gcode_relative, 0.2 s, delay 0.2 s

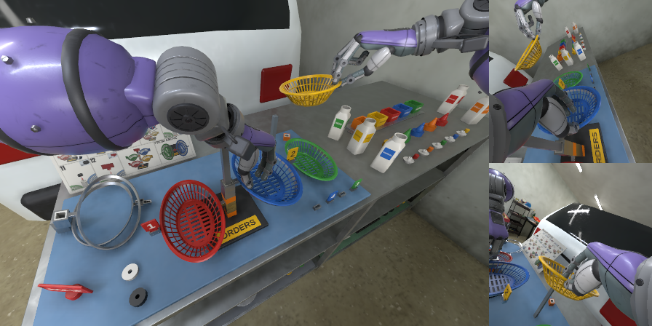R 578 -324 1114, 22 43 -88, 55 69 47, 0, tips 15 40 123, 26 52 124, 3 53 124, -11 43 55. L 423 -88 990, -6 0 -100, -57 82 4, 20, tips 15 -29 124, 24 -65 125, 6 -65 125, -10 -40 66. Base. Head -11 44. Camera 181 -16 1272, 71 -14 -69, -19 -98 0

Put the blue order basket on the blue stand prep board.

T1 M100 (thumb) -1.1 0.1 1.0
T2 G91 G1 X-1.0 Y0.9 Z-15.7 A0.0 B0.2 C-0.4 S20.6
